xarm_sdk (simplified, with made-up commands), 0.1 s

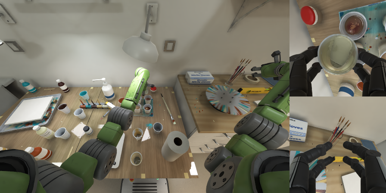R 626 -702 422, 79 -36 -50, -10 -88 47, 22, tips 18 -19 146, 18 19 146, -18 19 146, -18 -19 146. L 720 15 150, 36 1 -93, -91 23 -35, 46, tips 19 31 146, 18 -31 147, -18 -29 146, -18 29 147. Base. Head 0 48. Camera 113 -3 751, 67 0 -75, 0 -100 0
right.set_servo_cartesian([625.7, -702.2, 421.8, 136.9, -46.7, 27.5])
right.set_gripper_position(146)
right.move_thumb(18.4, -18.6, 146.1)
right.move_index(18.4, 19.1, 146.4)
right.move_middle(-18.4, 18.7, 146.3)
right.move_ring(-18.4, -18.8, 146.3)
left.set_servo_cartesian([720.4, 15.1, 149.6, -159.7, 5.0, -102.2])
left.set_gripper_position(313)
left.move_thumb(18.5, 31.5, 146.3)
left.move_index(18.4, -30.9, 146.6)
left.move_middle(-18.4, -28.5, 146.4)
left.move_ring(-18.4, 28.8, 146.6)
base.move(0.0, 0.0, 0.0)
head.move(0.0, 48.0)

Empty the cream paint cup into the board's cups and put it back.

right.set_servo_cartesian([625.7, -702.5, 421.7, 137.0, -46.6, 27.4])
right.set_gripper_position(145)
right.move_thumb(18.4, -18.4, 146.0)
right.move_index(18.4, 18.6, 146.1)
right.move_middle(-18.4, 19.1, 146.3)
right.move_ring(-18.4, -18.9, 146.3)
left.set_servo_cartesian([721.3, 16.7, 152.4, -162.9, -4.4, -102.2])
left.set_gripper_position(212)
left.move_thumb(18.5, 27.2, 145.5)
left.move_index(18.4, -24.1, 145.3)
left.move_middle(-18.4, -22.3, 145.2)
left.move_ring(-18.4, 22.4, 145.3)
